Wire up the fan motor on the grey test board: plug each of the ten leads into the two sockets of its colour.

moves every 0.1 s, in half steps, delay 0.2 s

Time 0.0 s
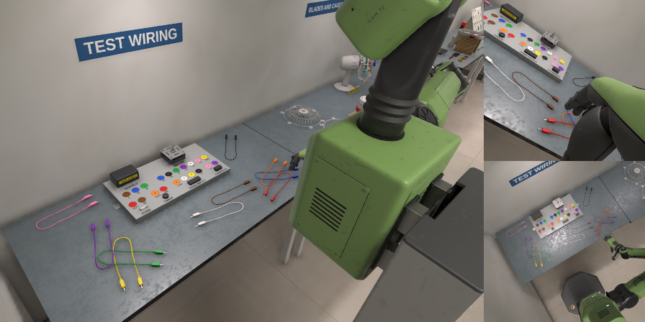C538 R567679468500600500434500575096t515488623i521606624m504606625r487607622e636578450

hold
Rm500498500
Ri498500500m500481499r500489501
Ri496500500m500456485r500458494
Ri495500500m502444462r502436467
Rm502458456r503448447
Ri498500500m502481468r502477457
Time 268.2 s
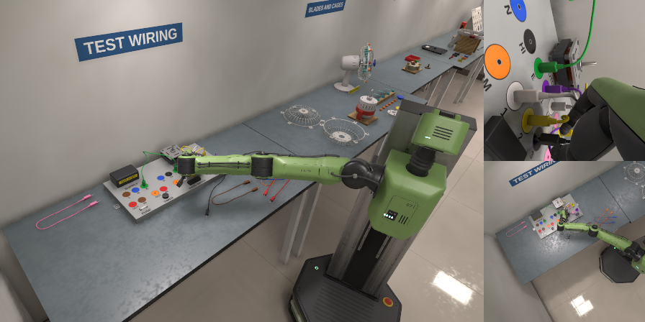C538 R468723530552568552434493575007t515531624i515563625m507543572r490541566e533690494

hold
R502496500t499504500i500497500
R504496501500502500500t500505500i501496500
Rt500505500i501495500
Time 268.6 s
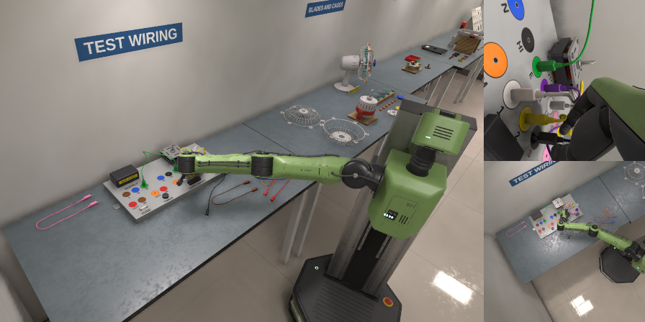C538 R468723531552567552434494575006t515531624i515563625m506543574r490540566e533690494

Rt500505500i500495500
Rt500504500i500495500
Rt500504500i500495500
Rt500501499i500498499
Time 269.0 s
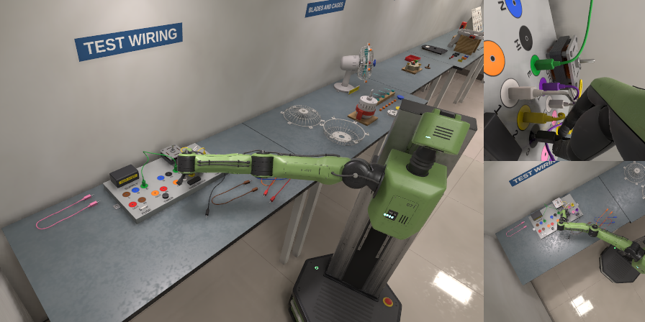C538 R468723531553567552434494575000t515537624i516558626m506543574r490540566e533690494

R500504500t501510496i502490496m500500499r500500499
R502508500t502520492i504480491m501500497r500500497
R502510499500502500500t503527489i505474488
R502514499t504528488i506473487m500500497r500500497
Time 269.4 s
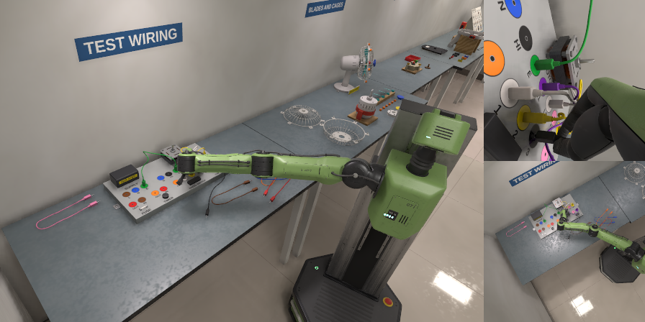C538 R468723531553568552434494575000t515538624i516556625m506543574r490540566e533690494

R502516499i505473487m500500497r500500497
R499518498m500500497
R499520498m500500497r500500497
R500522498499502498500m500500497r500501497
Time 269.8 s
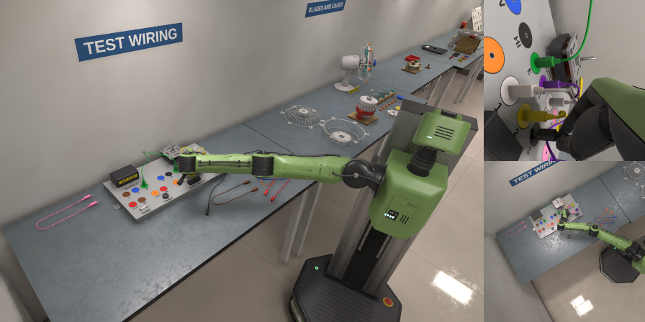C538 R469723531553568551435493576000t514544623i516553625m506543570r490540562e533690494

R503518497
R501516496m500500497r500501498
hold
R497516497m500500497r500501498
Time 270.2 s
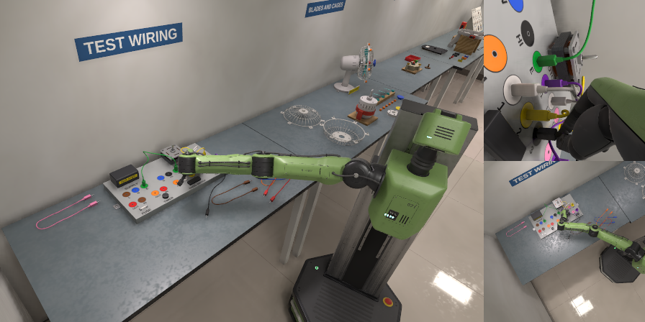C538 R470724531554568551436493577000t514545623i516554625m506543567r490541558e533691494

hold
hold
Rm500502499r500501499
R499514496t504522489m500501500r500501500
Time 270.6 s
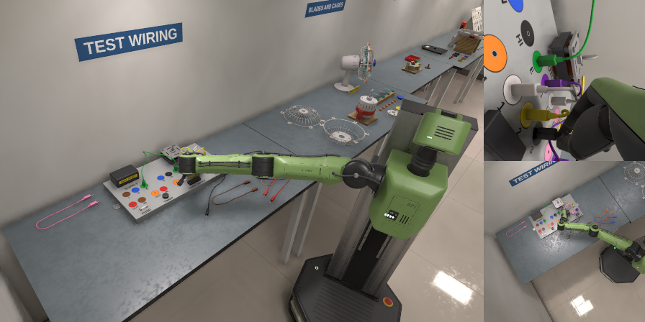C538 R470724531553568551436493577000t514545623i516554625m506544563r490543556e533691494

R499508498t503513494i503483492m500500502r500500502
R500502500500502498500t502495499i500500498m500499507r500499505
R500500500t501483501i498512500m500500507r500497507
R500500498500500500500t501481502i498515501m500500505r500498507
Rt501482502i499515501r500499505
R499496498t500493501i499506501m500500502r500500503
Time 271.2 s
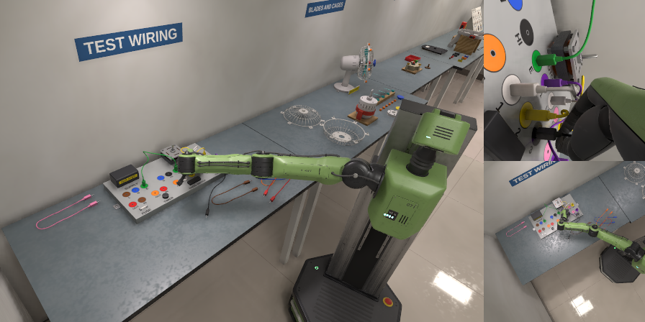C538 R470724531554567550437493577000t515540622i516556624m507544569r490542560e533690494

R487480486499494506500t500499500i500501500m500500502r500500502
R475460475495490511500t500502500i500498500m500500502
R467434467491488518500m500500502
R469418468489488520500
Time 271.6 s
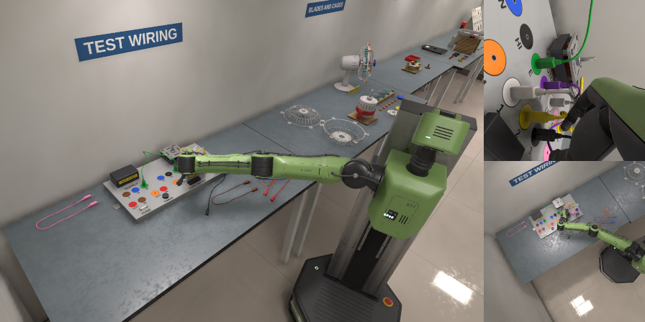C538 R468722530552568551435493576017t515524624i515569626m507544572r490540566e533690494

R485434478477488502500m500500502
R502462490466486481500
R512476495459480473500
R514476495459476473500
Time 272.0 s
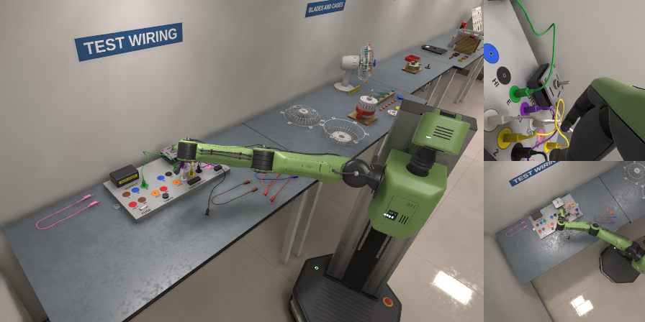C538 R462708524541578547429495570015t515526624i515568625m507544574r490540566e532683494

R516474496458472477500
R516476496458468479500
R516478496459464484500
R518482494460462486500
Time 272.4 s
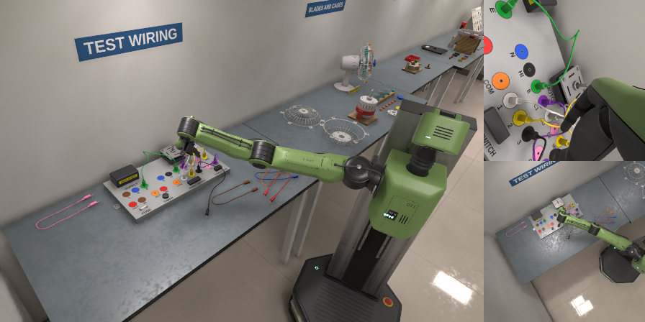C538 R465703522549582530420529553015t515526624i515567625m507544574r490540566e531676493

R521486491462458487500
R521488489464456489500
R519492490469458490500
R519496490475460492500
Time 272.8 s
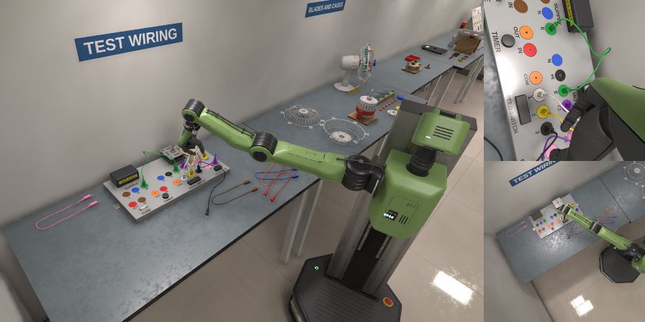C538 R469699520552583519415550515015t515526624i515567625m507544574r490540566e531669495

R516498492483466494500
R512498493489474495500
R507498498495486497500
hold
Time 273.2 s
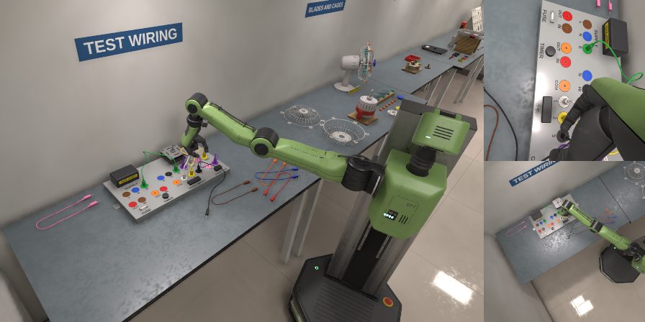C538 R473698518551584519419555480015t515526624i515567625m507544574r490540566e532666496

R502500500498500500500
hold
R500500500500500500500
B500500499
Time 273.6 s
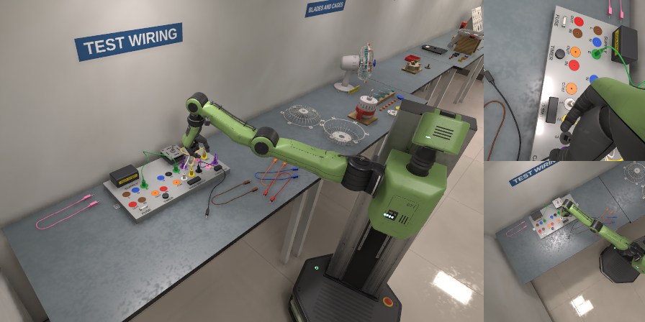C538 R474697517551584520421555473015t515526624i515567625m507544574r490540566e532665497

B500500491
B500500477
B500500460
R503500505 B500500447
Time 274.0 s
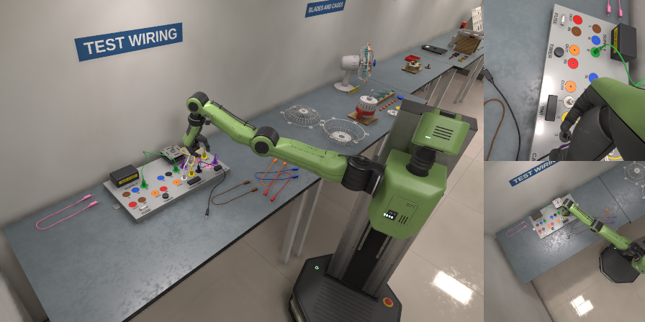C538 R475698520552584519420555474015t515526624i515567625m507544574r490540566e533665498

R503500505 B500500438
B500500433
R502498500 B500500432
B500500435
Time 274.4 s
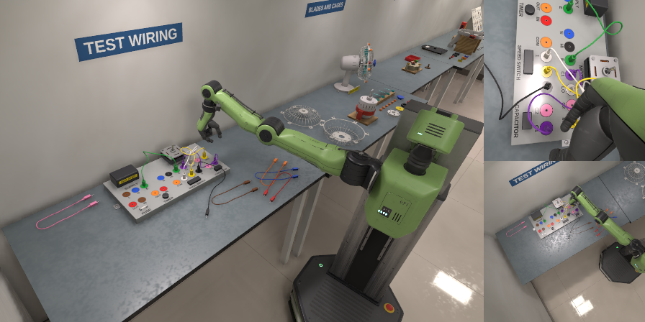C538 R487698551554584510417555488015t515526624i515567625m507544574r490540566e539665516

B500500442
B500500453
R499500498 B500500468
B500500483
